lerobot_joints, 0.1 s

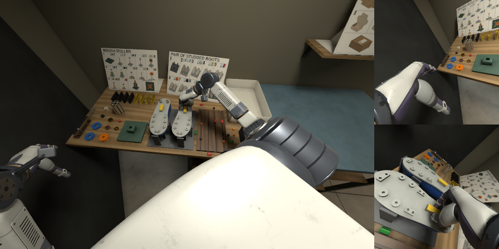R joints 8 42 5 100 70 -78 -39, 504 -359 131, 4 5 -100, 72 70 7, 4, tips 15 33 124, 16 60 125, 7 45 64, -10 43 56, -22 42 51. L joints 19 18 -10 135 12 -102 28, 496 198 253, 18 -9 -98, -98 -8 -18, 96, tips 15 12 123, 21 -106 124, 4 -106 125, -13 -107 122, -28 -104 102. Torso joints 819. Base. Head -40 54. Camera 105 -46 673, 45 -37 -81, -64 -77 0
{"right_j1.pos": 8.1, "right_j2.pos": 42.4, "right_j3.pos": 5.5, "right_j4.pos": 100.1, "right_j5.pos": 70.1, "right_j6.pos": -77.8, "right_j7.pos": -39.3, "right_grip.pos": 4, "right_thumb_x.pos": 15.3, "right_thumb_y.pos": 33.4, "right_thumb_z.pos": 123.8, "right_index_x.pos": 16.2, "right_index_y.pos": 59.6, "right_index_z.pos": 125.0, "right_middle_x.pos": 6.7, "right_middle_y.pos": 44.5, "right_middle_z.pos": 63.6, "right_ring_x.pos": -9.8, "right_ring_y.pos": 43.3, "right_ring_z.pos": 56.2, "right_little_x.pos": -21.6, "right_little_y.pos": 42.0, "right_little_z.pos": 51.4, "left_j1.pos": 18.6, "left_j2.pos": 18.1, "left_j3.pos": -10.1, "left_j4.pos": 134.8, "left_j5.pos": 12.1, "left_j6.pos": -101.9, "left_j7.pos": 27.5, "left_grip.pos": 100, "left_thumb_x.pos": 15.1, "left_thumb_y.pos": 12.0, "left_thumb_z.pos": 123.1, "left_index_x.pos": 21.1, "left_index_y.pos": -105.7, "left_index_z.pos": 124.2, "left_middle_x.pos": 4.0, "left_middle_y.pos": -106.2, "left_middle_z.pos": 125.3, "left_ring_x.pos": -12.5, "left_ring_y.pos": -106.9, "left_ring_z.pos": 121.5, "left_little_x.pos": -28.1, "left_little_y.pos": -104.4, "left_little_z.pos": 102.2, "t1.pos": 818.9, "forward.pos": 0.0, "left.pos": 0.0, "turn_left.pos": 0.0, "pan.pos": -39.5, "tilt.pos": 54.3}

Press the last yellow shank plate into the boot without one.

{"right_j1.pos": 8.0, "right_j2.pos": 41.9, "right_j3.pos": 4.9, "right_j4.pos": 99.0, "right_j5.pos": 69.9, "right_j6.pos": -77.3, "right_j7.pos": -40.2, "right_grip.pos": 0, "right_thumb_x.pos": 20.6, "right_thumb_y.pos": 65.9, "right_thumb_z.pos": 109.0, "right_index_x.pos": 21.5, "right_index_y.pos": 29.2, "right_index_z.pos": 109.3, "right_middle_x.pos": 6.7, "right_middle_y.pos": 45.0, "right_middle_z.pos": 63.2, "right_ring_x.pos": -10.0, "right_ring_y.pos": 42.6, "right_ring_z.pos": 55.8, "right_little_x.pos": -21.2, "right_little_y.pos": 42.0, "right_little_z.pos": 51.7, "left_j1.pos": 18.9, "left_j2.pos": 18.0, "left_j3.pos": -10.3, "left_j4.pos": 134.4, "left_j5.pos": 12.0, "left_j6.pos": -101.9, "left_j7.pos": 27.5, "left_grip.pos": 100, "left_thumb_x.pos": 15.1, "left_thumb_y.pos": 12.0, "left_thumb_z.pos": 123.1, "left_index_x.pos": 21.1, "left_index_y.pos": -105.7, "left_index_z.pos": 124.2, "left_middle_x.pos": 4.0, "left_middle_y.pos": -106.2, "left_middle_z.pos": 125.3, "left_ring_x.pos": -12.5, "left_ring_y.pos": -106.9, "left_ring_z.pos": 121.5, "left_little_x.pos": -28.1, "left_little_y.pos": -104.4, "left_little_z.pos": 102.2, "t1.pos": 818.6, "forward.pos": 0.0, "left.pos": 0.0, "turn_left.pos": 0.0, "pan.pos": -39.5, "tilt.pos": 54.3}
